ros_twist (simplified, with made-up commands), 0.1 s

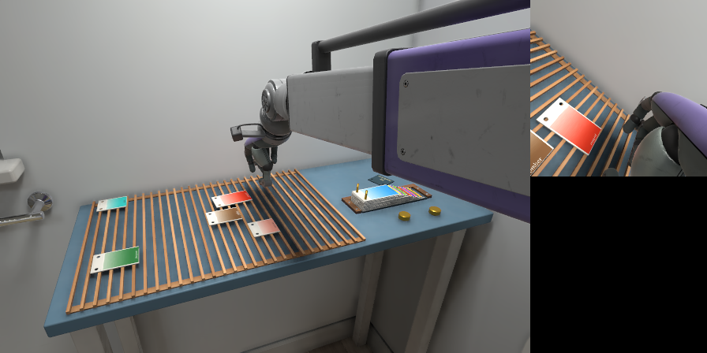R 810 14 61, 0 0 -100, 100 4 0, 25, tips 16 18 106, 16 78 105, 6 36 87, -8 31 78, -18 32 70. Base. Camera 192 208 396, 84 -29 -45, -33 -94 -1

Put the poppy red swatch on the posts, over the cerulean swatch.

twist: {linear: {x: 0.065, y: 0.148, z: -0.098}, angular: {x: 0.00, y: 0.00, z: 0.00}}
gripper: {position: 0.025}
thumb: {thumb_x: 0.000, thumb_y: 0.000, thumb_z: 0.000}
index: {index_x: 0.000, index_y: 0.000, index_z: 0.000}
middle: {middle_x: 0.000, middle_y: 0.000, middle_z: 0.000}
ring: {ring_x: 0.000, ring_y: 0.000, ring_z: 0.000}
little: {little_x: 0.000, little_y: 0.000, little_z: 0.000}
cmd_vel: {linear: {x: 0.000, y: 0.000}, angular: {z: 0.00}}
